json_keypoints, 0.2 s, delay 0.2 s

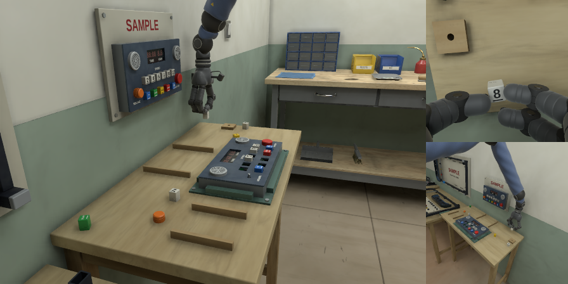R 6 -1056 78, 4 1 -100, 99 10 4, 10, tips 0 -19 159, 15 16 161, -15 12 159. Base. Camera 1023 -329 404, -78 -53 -34, -55 83 -2
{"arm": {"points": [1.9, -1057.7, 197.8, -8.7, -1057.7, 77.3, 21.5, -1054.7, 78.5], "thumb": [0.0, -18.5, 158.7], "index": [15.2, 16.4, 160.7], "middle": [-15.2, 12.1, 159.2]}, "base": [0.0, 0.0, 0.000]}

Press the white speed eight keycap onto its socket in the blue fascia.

{"arm": {"points": [52.6, -984.8, 223.0, 47.9, -990.5, 102.8, 62.2, -976.5, 103.2], "thumb": [0.0, -16.0, 156.8], "index": [15.2, 12.4, 158.6], "middle": [-15.2, 12.2, 158.9]}, "base": [-0.1, 0.1, -0.001]}
